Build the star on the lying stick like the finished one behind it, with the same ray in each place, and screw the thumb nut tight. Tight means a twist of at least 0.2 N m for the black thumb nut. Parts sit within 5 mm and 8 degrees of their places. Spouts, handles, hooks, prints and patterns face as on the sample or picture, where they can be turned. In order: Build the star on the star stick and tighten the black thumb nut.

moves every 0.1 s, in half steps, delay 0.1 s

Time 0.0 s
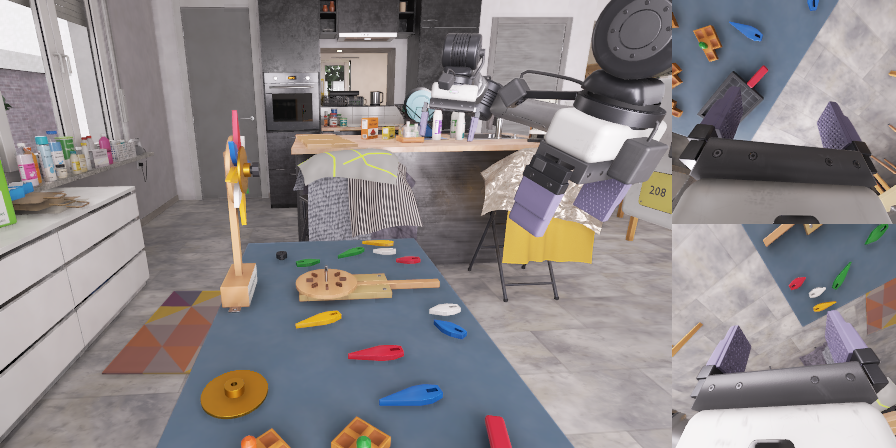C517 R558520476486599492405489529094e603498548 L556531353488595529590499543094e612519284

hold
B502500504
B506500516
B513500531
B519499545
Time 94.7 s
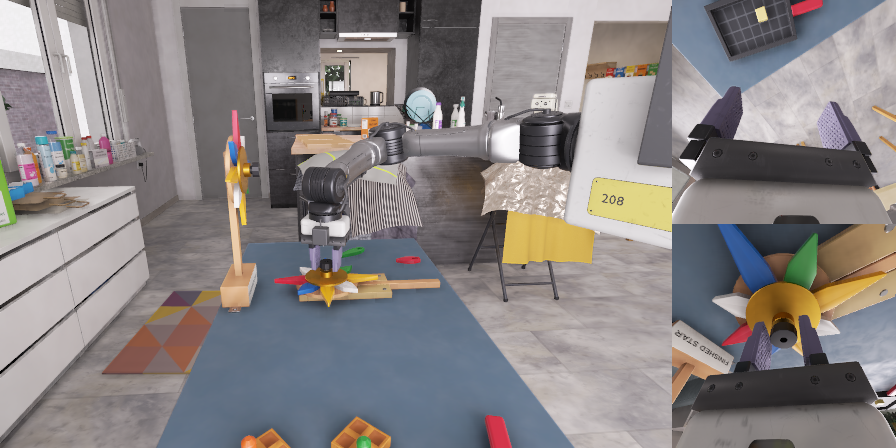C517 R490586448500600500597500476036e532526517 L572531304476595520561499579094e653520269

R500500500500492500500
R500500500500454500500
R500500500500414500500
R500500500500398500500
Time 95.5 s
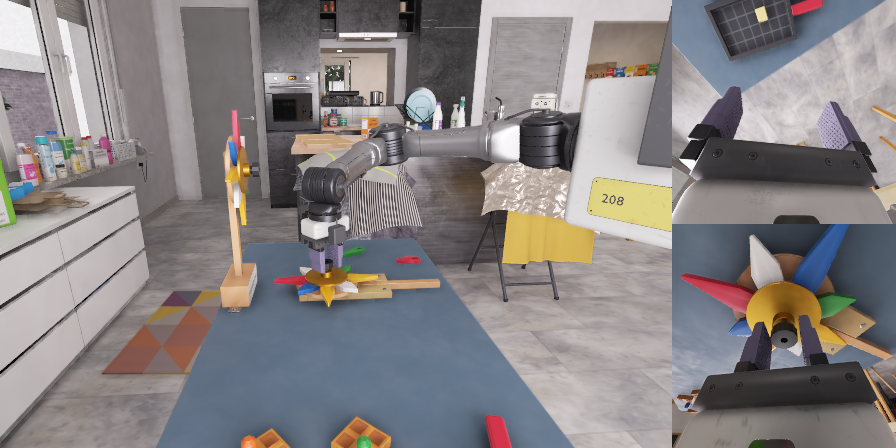C517 R490586448501600500569499572036e532527517 L572531304476595520561499579094e653520269

R499500499499394501500
R500500500500394500500
R500500500500392500500e497494497
R500500500500392500500
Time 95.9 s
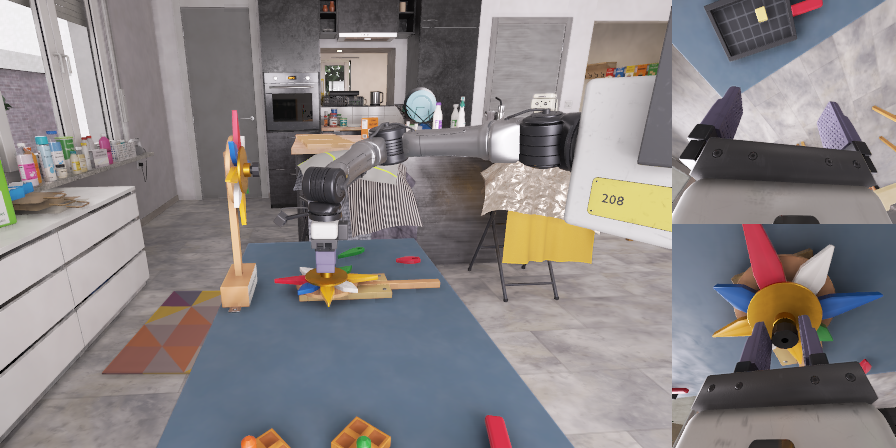C517 R490586448500600500495500600036e532527517 L572531305476595520561499579094e653520269

R499500501500394500500
R500500500500394500500
R500500500500392500500
R500500500500392500500
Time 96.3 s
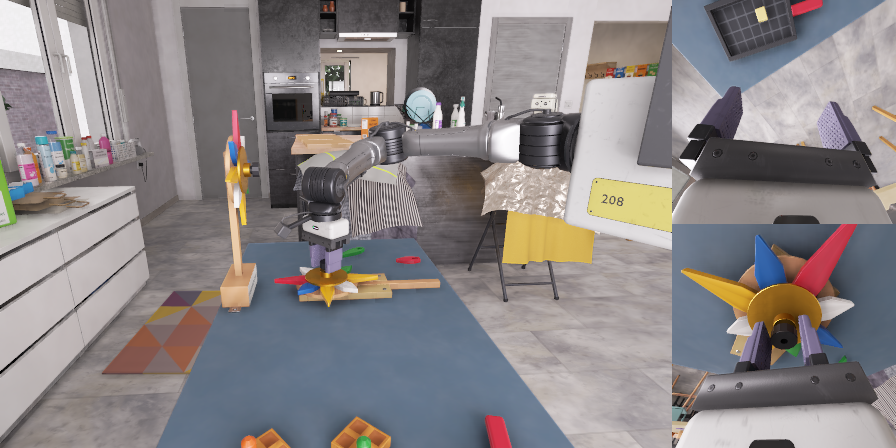C517 R490586448500600500424500564036e532526517 L572531305476595520561499579094e653520269

R500500500500394500500e499496499
R500500500500394500500
R500500500500394500500
R500500500500394500500
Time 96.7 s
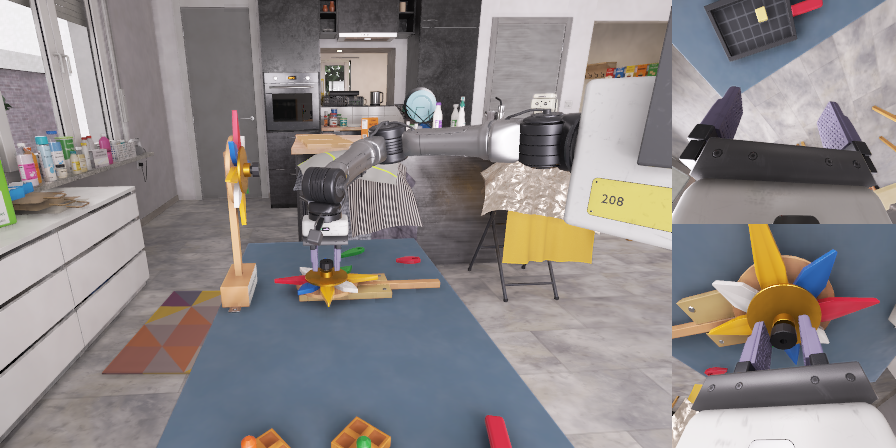C517 R490586448500600500401500489036e532526517 L572531305476595520561499579094e653520269

R500500500500392500500e499496499
R501500501500392500500
R500500500500394500500
R500500500500394500500
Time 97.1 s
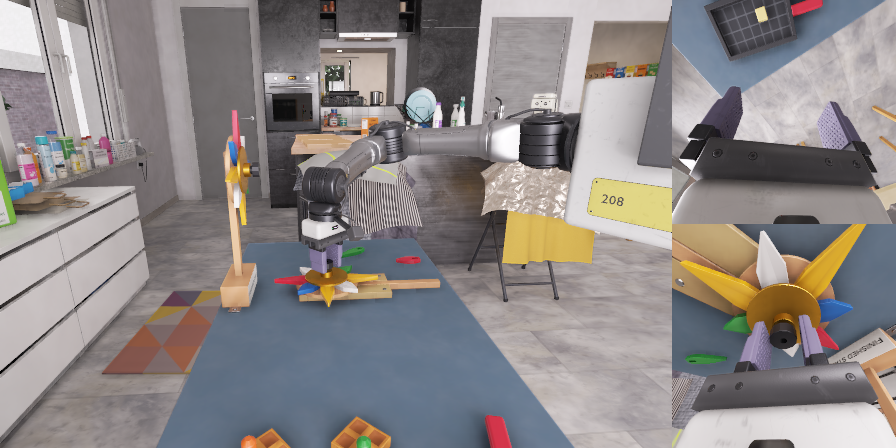C517 R490586448500600500440500420036e532525517 L572531305476595520561499579094e653520269

R500500500500392500500
R500500500500392500500e499496499
R500500500500394500500
R500498500500394500500
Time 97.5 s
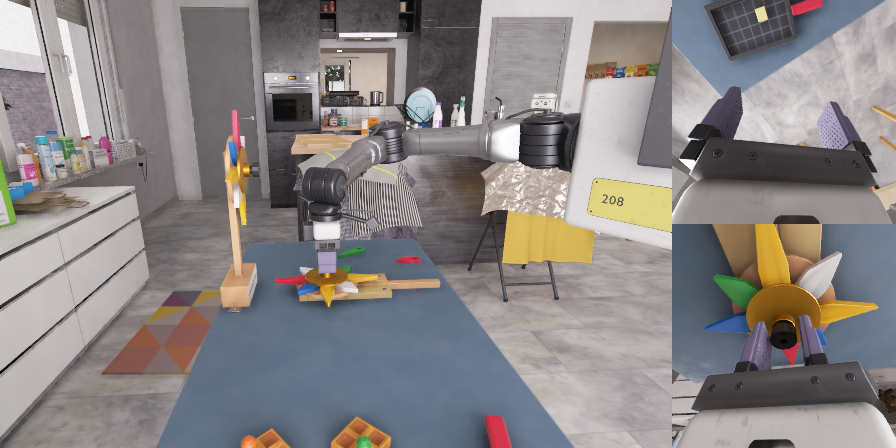C517 R490586448500600500518500402036e532525517 L572531304476595520561499579094e653520269

R500500500500398500500
R500502500500422500500
R500502500500450500500
R500500500500476500500e497492497
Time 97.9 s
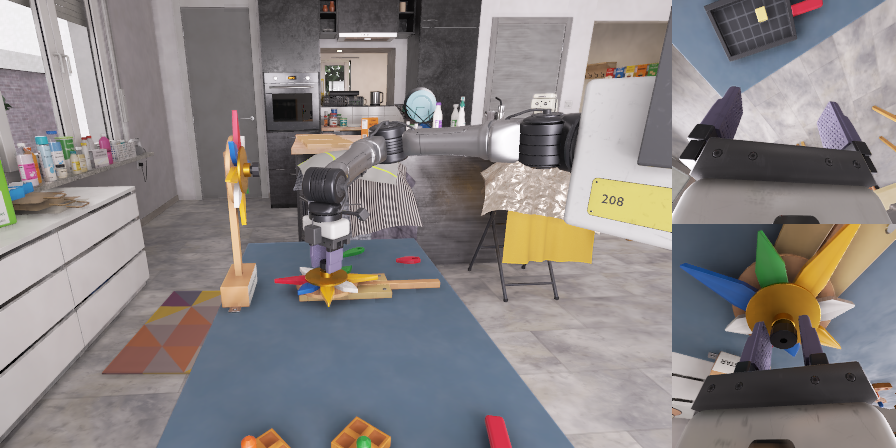C517 R490586448500600500575500433036e532525517 L572531304476595520561499579094e653520269

hold
hold
R500500500
R500500500500500500490
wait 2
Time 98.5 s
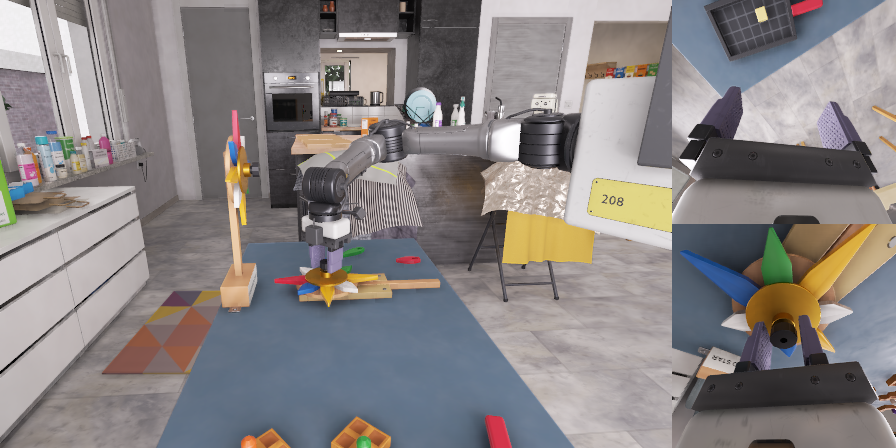C517 R490586448500600500579500438036e532524517 L572531304476595520561499579094e653520269

hold
hold
hold
R500500500500504500494
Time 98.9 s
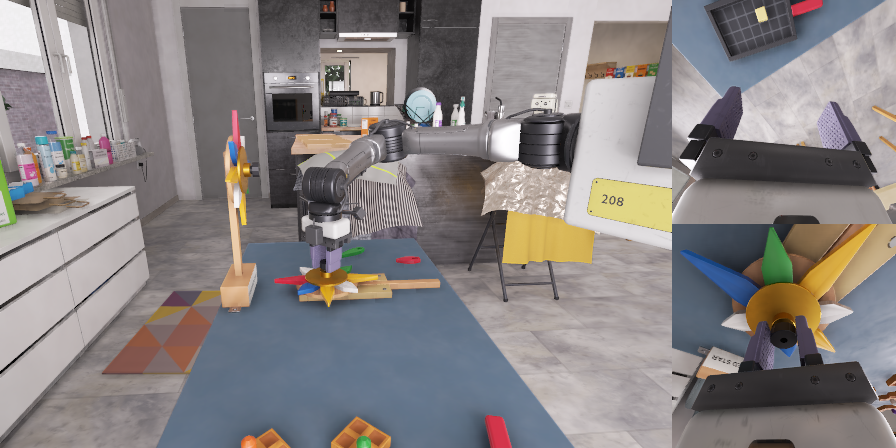C517 R490586448500600500579500438029e532524517 L572531305476595520561499579094e653520269

R500500500500516500500
R500502500500534500500
R500502500500566500500
R500502500500594500500
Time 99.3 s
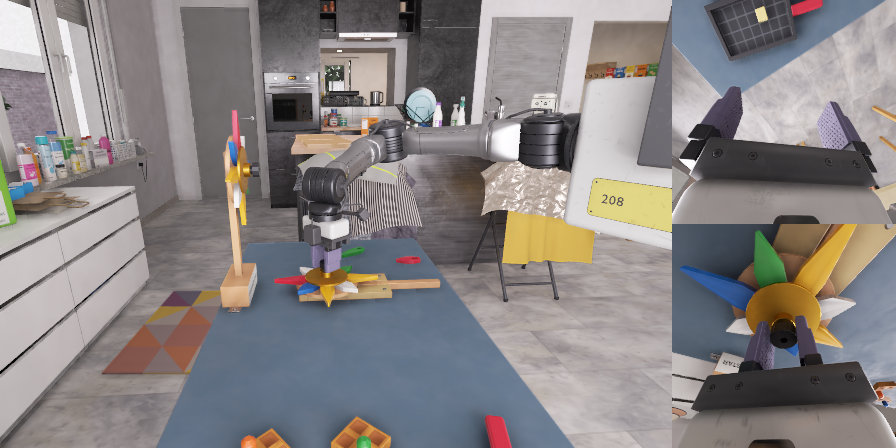C517 R490586448500600500558500418029e532525517 L572531305476595520561499579094e653520269

R500502500500604500500
R500502500500606500500
R500502500500606500500
R501502499500608500500e499496499
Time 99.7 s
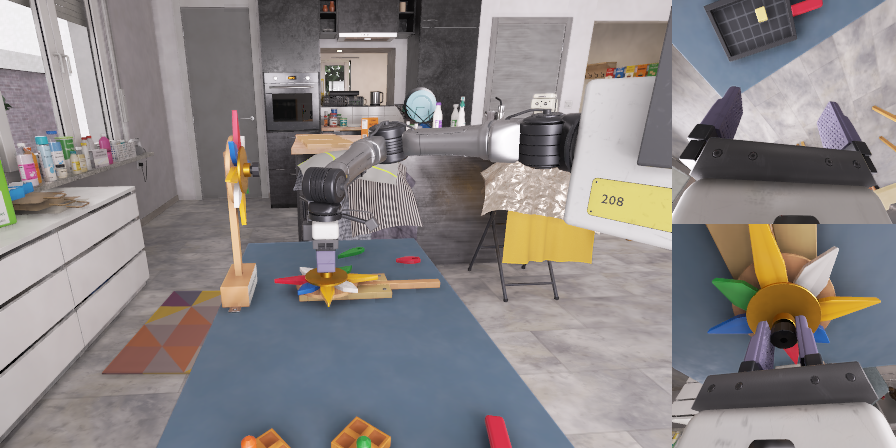C517 R490586448500600500492500400029e532526517 L572531305476595520561499579094e653520269

R501502499500608500500
R501502499499606499500
R501502499497606500500
R501502499500606500500
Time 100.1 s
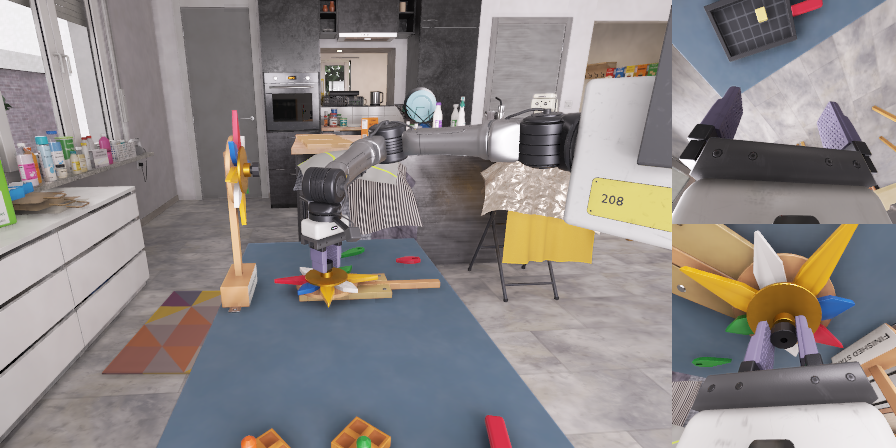C517 R490586448500600500416500446029e532526517 L572531305476595520561499579094e653520269

R500502497500608500500
R500502497500608500500e499498499
R500502500499606501500
R499502499499606501500
